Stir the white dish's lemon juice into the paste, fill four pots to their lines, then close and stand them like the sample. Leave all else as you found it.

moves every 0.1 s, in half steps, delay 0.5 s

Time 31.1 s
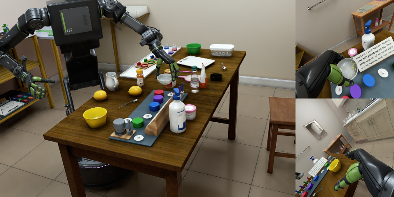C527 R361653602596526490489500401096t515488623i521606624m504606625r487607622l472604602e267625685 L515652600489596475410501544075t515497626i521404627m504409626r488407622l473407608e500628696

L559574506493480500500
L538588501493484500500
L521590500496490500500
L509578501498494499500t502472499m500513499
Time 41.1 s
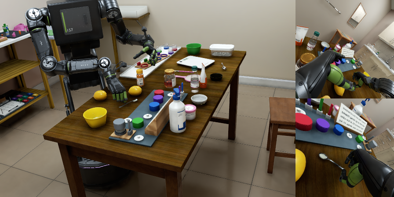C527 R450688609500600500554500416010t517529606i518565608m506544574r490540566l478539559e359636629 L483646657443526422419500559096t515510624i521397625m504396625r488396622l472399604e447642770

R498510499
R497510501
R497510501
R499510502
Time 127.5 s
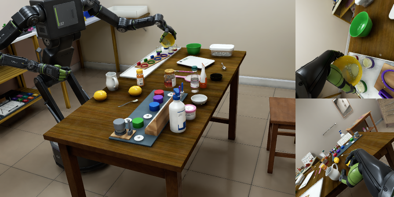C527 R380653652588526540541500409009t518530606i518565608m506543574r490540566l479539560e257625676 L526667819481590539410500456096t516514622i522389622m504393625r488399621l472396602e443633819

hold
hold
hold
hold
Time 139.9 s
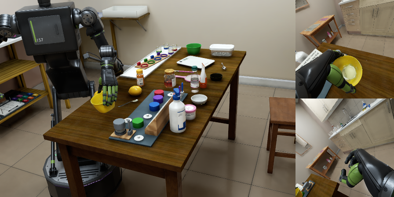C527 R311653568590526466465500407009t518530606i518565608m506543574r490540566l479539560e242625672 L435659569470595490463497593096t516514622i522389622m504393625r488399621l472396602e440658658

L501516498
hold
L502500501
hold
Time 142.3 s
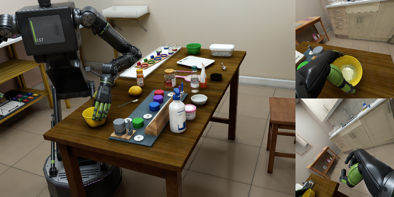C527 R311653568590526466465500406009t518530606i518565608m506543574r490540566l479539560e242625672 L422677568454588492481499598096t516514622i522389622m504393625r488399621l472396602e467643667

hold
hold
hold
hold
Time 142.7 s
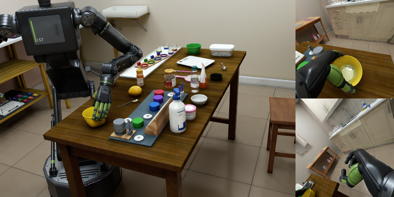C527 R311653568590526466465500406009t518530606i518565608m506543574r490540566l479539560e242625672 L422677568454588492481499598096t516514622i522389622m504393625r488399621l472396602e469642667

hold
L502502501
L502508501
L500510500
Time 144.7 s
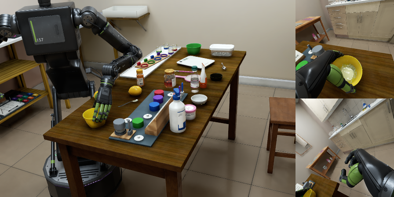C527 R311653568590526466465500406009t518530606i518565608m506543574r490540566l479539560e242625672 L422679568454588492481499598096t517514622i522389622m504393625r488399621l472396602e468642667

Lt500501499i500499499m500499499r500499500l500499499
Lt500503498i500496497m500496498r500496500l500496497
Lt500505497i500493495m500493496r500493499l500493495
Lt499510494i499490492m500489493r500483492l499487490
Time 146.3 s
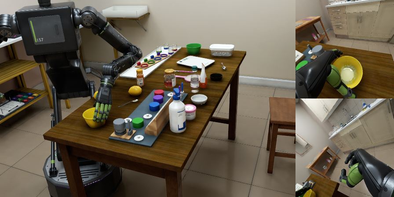C527 R311653568590526466465500406009t518530606i518565608m506543574r490540566l479539560e242625672 L422679568454588492481499598096t515525615i521380615m504381617r488380613l472386595e468642667

hold
hold
L500494500
L503488499
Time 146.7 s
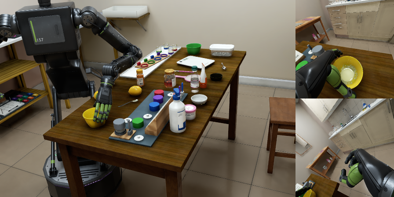C527 R311653568590526466465500406009t518530606i518565608m506543574r490540566l479539560e242625672 L422679568454588492481499598096t515525615i521381615m504381617r488380613l472386595e468642667

L507478500
L509468501
L508462502
L508462502
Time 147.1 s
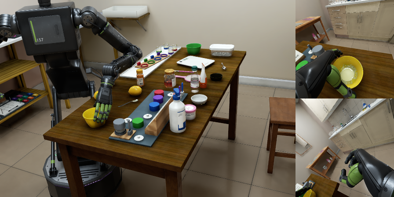C527 R311653568590526466465500406009t518530606i518565608m506543574r490540566l479539560e242625672 L423679568454588492481499598096t515525615i521381615m504381617r488380613l472386595e468642667

L509468501
L506476501
L503484499
hold
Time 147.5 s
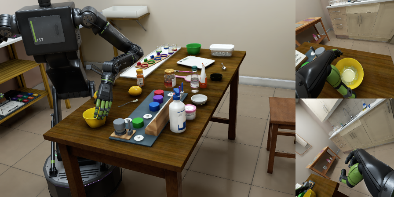C527 R311653568590526466465500406009t518530606i518565608m506543574r490540566l479539560e242625672 L424675568454588492481499598096t515525615i521381615m504381617r488380613l472386595e470640667

hold
hold
Lt500500501i500500501
Lt501497503i501504504m500502502r500510504l500501500
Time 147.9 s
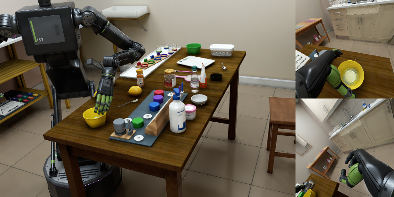C527 R311653568590526466465500406009t518530606i518565608m506543574r490540566l479539560e242625672 L425668568454588492481499598096t515525615i521381615m504381617r488380613l472385594e473637666

Lt501493506i502509507m501506505r500547502l501523511
Lt500489506i502512507m502511507r501574475l504558505
Lt502490505i501510505m502511506r502562456l506570475
Lt500493503r502529455l505547455
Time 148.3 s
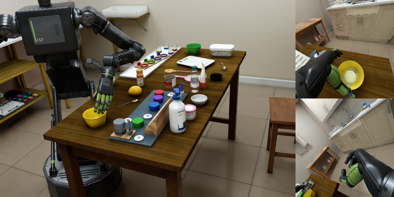C527 R311653568590526466465500406009t518530606i518565608m506543574r490540566l479539560e242625672 L425667568454588492481499598096t515525615i521381615m504381617r488380613l472385594e473637666

Lr501507476l502516463
Lr501501494l501502487
Lt499498500i500501500m500502500r500500496l501500496
L513492498501502498500t499488501i500512501m500513500l500499497
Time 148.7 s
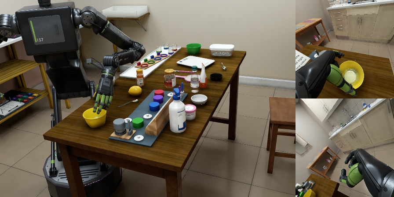C527 R311653568590526466465500406009t518530606i518565608m506543574r490540566l479539560e242625672 L425667568454588492481499598096t515517621i523391623m506389623r489445602l475430605e473637666

L529482494500506496500t500487501i500514501l500499497
L552470486499512490500t500486500i500513500m500512500
L571460481498518487500t500487500i500511500m500512500
L588458472499522486500t500486500i500512500m500512500
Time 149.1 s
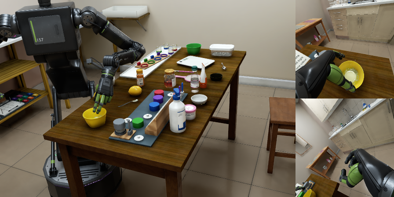C527 R311653568590526466465500406009t518530606i518565608m506543574r490540566l479539560e242625672 L425667568454588492481499598096t516512623i523394624m506394625r490460569l479462563e473637666

L595464463498524483500t500485500i500512500m500512500
L596478447497524482500t500488500i500512500m500512500
L589494434497524482500t500490500i500512500m500512500
L579502419494526483500t500491500i500512500m500512500
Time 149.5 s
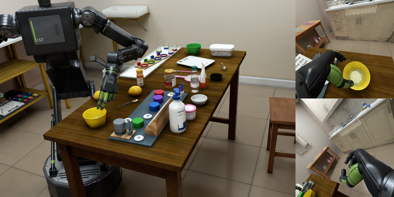C527 R311653568590526466465500406009t518530606i518565608m506543574r490540566l479539560e242625672 L433663566458591494487500599072t515496624i523410625m506408625r490460566l479461560e478632664

L569506408494526483500t500492500i500505500m500505500
L560512405492524482500t500497500i500504500m500505500
L552518406492524482500i500501500m500501500
L540536419492524482500t500497499i500504499m500503499
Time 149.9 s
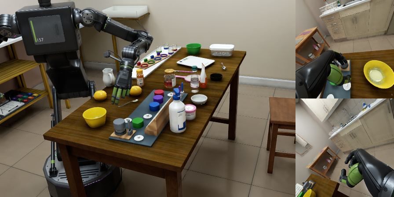C527 R311653568590526466465500407009t518530606i518565608m506543574r490540566l479539560e242625672 L454657557469595499505502600040t515480624i523426625m506425625r490460566l479461560e485620657

L529554438492522482500t500501500i500501500m500501500
L518568462493518484500t500496499i500502499m500502499
L509572480494512490500t501492498i500504499m500504499r500500497l500500497
L503560495497508494500t501488497i499506498m500505498l501500497
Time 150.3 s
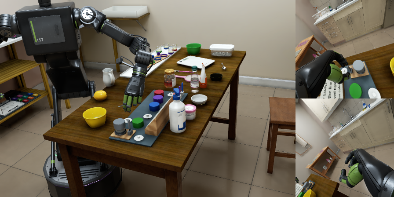C527 R312653568590526466465500407009t518530606i518565608m506543574r490540566l479539560e242625672 L469659538481598500524505597023t515472624i523435626m506434625r490460566l479461560e480623638

L500540500m500504499r500500497
L499520502t499507502i501495501m500497501r500500502l500500502
L499508502498500499500i501494502m500496502r500500502l500500502
Lr500500502
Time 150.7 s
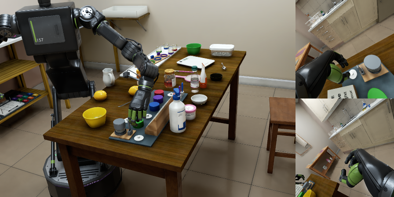C527 R311653568590526466464500407009t518530606i518565608m506543574r490540566l479539560e242625672 L475671526491600498539506592019t515470624i523437625m506436625r490460566l479461559e471623620

Lt500503501r500500502l500500501
Lr500500501
hold
hold
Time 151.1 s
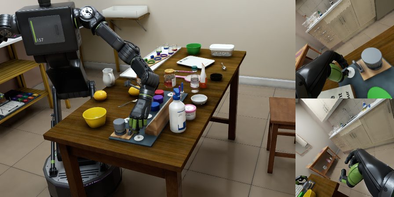C527 R311653568590526466465500407009t518530606i518565608m506543574r490540566l479539560e242625672 L475679525492600497541506591007t516462622i523441624m506439624r490460563l479461557e467625617

hold
hold
hold
L498496503
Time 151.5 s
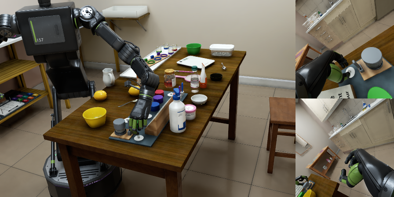C527 R311653568590526466465500406009t518530606i518565608m506543574r490540566l479539560e242625672 L475680525493600497541506591020t515471624i524436625m506436625r490460566l478461559e467625617

hold
hold
hold
hold
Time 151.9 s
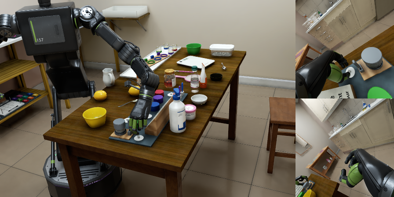C527 R311653568590526466465500406009t518530606i518565608m506543574r490540566l479539560e242625672 L475680525493600497541506591020t515471624i524436625m506436625r490460566l478461560e467625617

hold
hold
L502500501
L502504501
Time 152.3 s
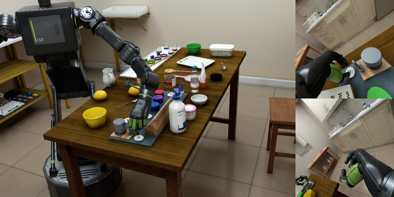C527 R311653568590526466465500406009t518530606i518565608m506543574r490540566l479539560e242625672 L475679525493600497541506591020t515471624i524436625m506436625r490460566l478461560e468625618

L502508501
L503510502
L504508500
L503508499
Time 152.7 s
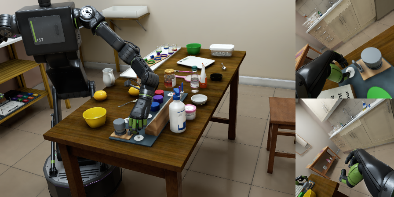C527 R311653568590526466465500406009t518530606i518565608m506543574r490540566l479539560e242625672 L475679525493600497541506591020t515471624i524436625m506436625r490460566l478461560e468625618

L502508501
L500508504
L499508506
L498508503
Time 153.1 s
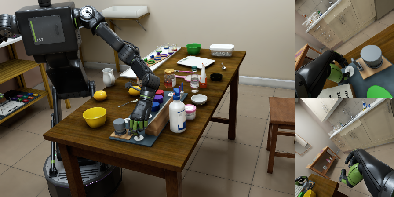C527 R311653568590526466465500406009t518530606i518565608m506543574r490540566l479539560e242625672 L476682525493600497541506591020t515471624i524436625m506436625r490460566l478461560e467625617

L500508500
L501508498
L500506496
L500506496
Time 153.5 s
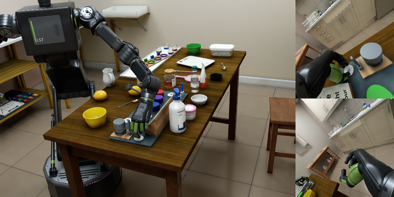C527 R311653568590526466465500406009t518530606i518565608m506543574r490540566l479539560e242625672 L476684525493600497541506591020t515471624i524436625m506436625r490460566l478461560e466625616

L500498504
hold
hold
hold
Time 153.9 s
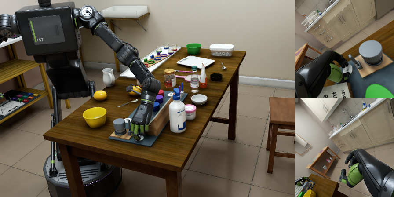C527 R311653568590526466465500406009t518530606i518565608m506543574r490540566l479539560e242625672 L477686525493600497541506591020t515471624i524436625m506436625r490460566l478461560e465625615

hold
hold
Lt500494500i500505500m500505500
hold
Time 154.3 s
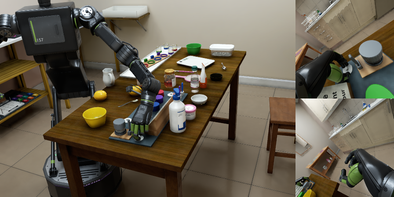C527 R311653568590526466465500406009t518530606i518565608m506543574r490540566l479539560e242625672 L477686525493600497541506591020t515471625i524436625m506436625r490460566l478461560e465625615

Lt500494500i500505500m500505500
L499498502t500500499i500505500m500505500
Lt500495498i500502499m500501499
Lt501489497i499503498m500502498r500499498l501500498
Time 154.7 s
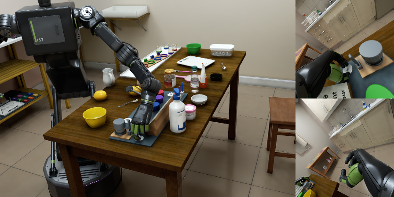C527 R311653568590526466465500406009t518530606i518565608m506543574r490540566l479539560e242625672 L477686525493600497541506591020t515471625i524436625m506436625r490460566l478461560e465625615

Lt502484496i499504498m500503498r500500497
Li499505498m500505498r500500497l501500497
Lr500500497
Lr500500497l501500498
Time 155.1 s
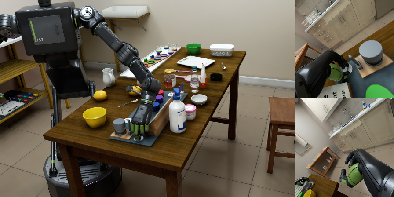C527 R311653568590526466465500406009t518530606i518565608m506543574r490540566l479539560e242625672 L476686525493600497541506591012t515469625i524441626m506442626r490460566l478461560e465625615

Lr500500497l501500498
Lt501486495r500500497l500500498
hold
Lr500499497l500500498
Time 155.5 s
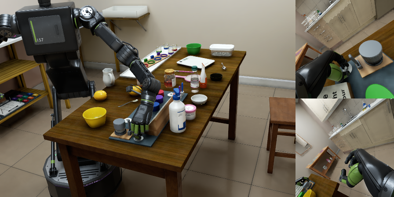C527 R311653568590526466465500406009t518530606i518565608m506543574r490540566l479539560e242625672 L477686525493600497541506591011t515467625i524441625m506441625r490460563l479461557e465625615

L499496502
hold
Lr499499499l500499499
hold
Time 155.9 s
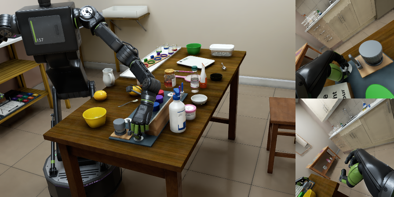C527 R311653568590526466465500406009t518530606i518565608m506543574r490540566l479539560e242625672 L477686525493600497541506591011t515467625i524441625m506441625r490460560l479461554e465625615

hold
Lr500498499l500499499
hold
hold
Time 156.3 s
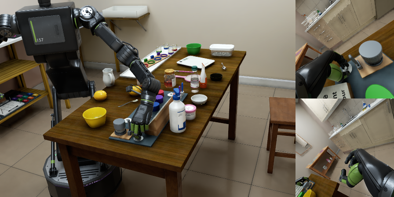C527 R311653568590526466465500406009t518530606i518565608m506543574r490540566l479539560e242625672 L476686525493600497541506591011t515467624i524441625m506441625r490459557l479461552e465625615

L498496499t501488496m500504498
L498496496t501494498i499501499m500501499r500502503l500501501
L499498495t500501499i500497500m500497500r500501505l501502505
L499498495t500507501i500494501m500495501r500502506l501502508
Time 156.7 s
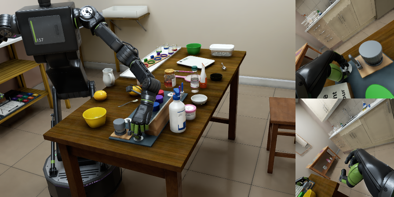C527 R311653568590526466465500406009t518530606i518565608m506543574r490540566l479539560e242625672 L476686525493600497541506591011t515467624i524441625m506441625r490458556l478459551e465625615

Lt500507501m500495501
Lm500498501r500500502
Lt500501500r500500502
Lr500500502
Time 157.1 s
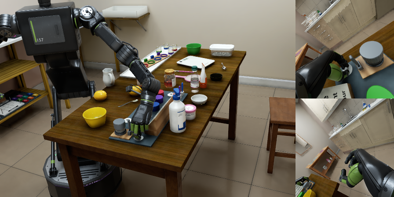C527 R311653568590526466465500406009t518530606i518565608m506543574r490540566l479539560e242625672 L476686525493600497541506591006t515463623i524442624m506442624r490458557l478459551e465625615

Lt500495500i500504500m500505500r500501503
Lt500496500
L499498502t500496500i500505500m500506500
Lt500496500i500505500m500506500
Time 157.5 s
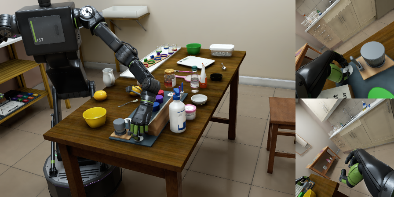C527 R311653568590526466465500406009t518530606i518565608m506543574r490540566l479539560e242625672 L476686524493600497541506591018t515470624i524437625m506437625r490459563l479461559e464624613

Li500505500m500506500
Lt500499500i500505500m500503499
Li500501500
Lt500493498i499502499m500504498r500500499
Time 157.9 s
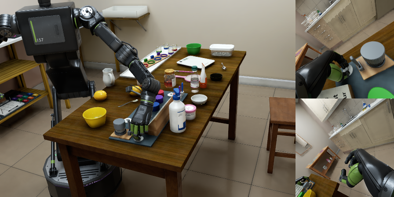C527 R311653568590526466465500406009t518530606i518565608m506543574r490540566l479539560e242625672 L476686524493600497541506591011t515466624i524440625m506441626r490460566l479461559e464625613

Lt501488496i499504498m499505498r500500497l500500497
Lt501486495i499505497m499506497l501500497
Lr500500497
Lt500492498i499505499m500504498r500500497l501499497
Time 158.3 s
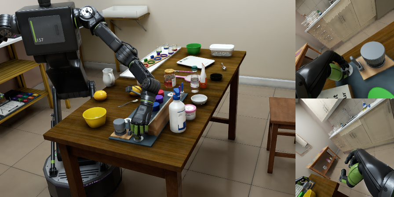C527 R311653568590526466465500406009t518530606i518565608m506543574r490540566l479539560e242625672 L476686524493600497541506591006t515465625i524445626m506445626r490460566l479461559e464625613

hold
Lt500493498i498506498r500500497l500500498
Lr500499497l500500498
L499496502
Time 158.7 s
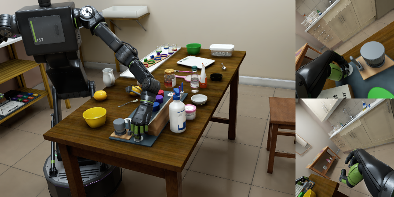C527 R311653568590526466465500406009t518530606i518565608m506543574r490540566l479539560e242625672 L476686524493600497541506591002t515463624i524444625m506446625r490460563l479461557e464625613

L499488502
L501476503m500503499r500499498l500499499
L502456501
L499436502
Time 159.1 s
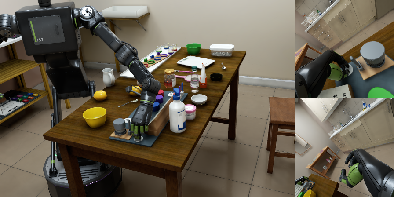C527 R311653568590526466465500406009t518530606i518565608m506543574r490540566l479539560e242625672 L476686524493600497541506591003t515463624i524444625m506446625r490460560l479460554e464625613

L499416502r499499499l500499499
L499404502
L500394500
L500390500
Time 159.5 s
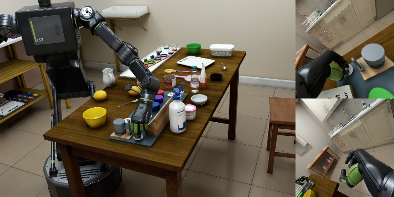C527 R311653568590526466465500406009t518530606i518565608m506543574r490540566l479539560e242625672 L476683524493600497541506591003t515463624i524444625m506446625r490459557l479460552e465624614

L499394502
L499402502
L501424503
L499446502
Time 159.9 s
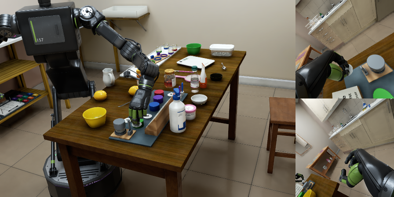C527 R311653568590526466465500406009t518530606i518565608m506543574r490540566l479539560e242625672 L476667524493600497541506591003t515463624i524444625m506446625r490458556l478459551e470621617

L499472502
L500488500
hold
L499498502
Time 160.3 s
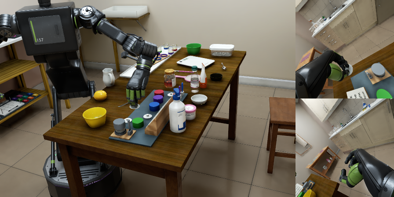C527 R311653568590526466465500406009t518530606i518565608m506543574r490540566l479539560e242625672 L476643524493600496541506591003t515463624i524444625m506446625r490458556l478458551e474614617

hold
B497501506
B491503517
B484505529
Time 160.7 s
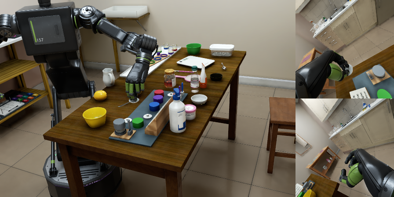C527 R311653568590526466465500406009t518530606i518565608m506543574r490540566l479539560e242625672 L476638524493600497541506591003t515463624i524444625m506446625r490458556l478458551e475611616

B477506540
B471507551
B466508560
B463509566
